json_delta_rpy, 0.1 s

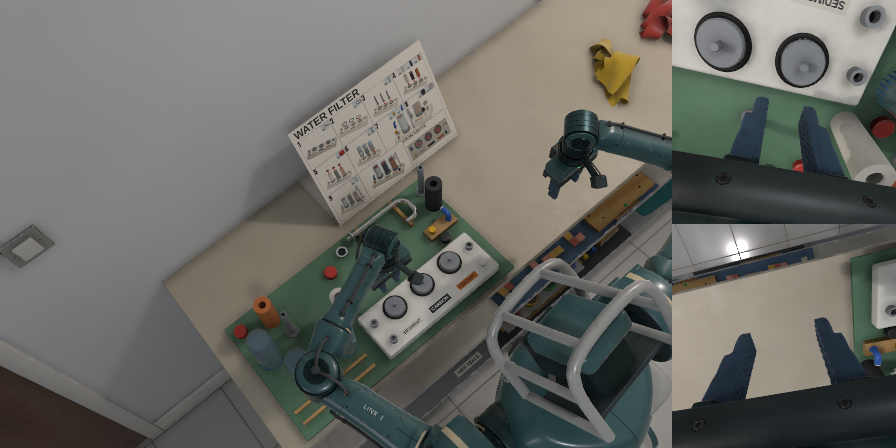R 360 -360 1064, 0 -1 -100, 0 100 -1, 53. L 482 52 946, -1 0 -100, 0 100 0, 28. Base. Camera -39 374 2393, 44 -20 -88, -62 -78 -13

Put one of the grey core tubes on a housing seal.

{"left": {"position": {"x": 16.9, "y": -7.5, "z": 12.6}, "rotation": {"roll": 0.2, "pitch": -0.2, "yaw": 0.0}}}
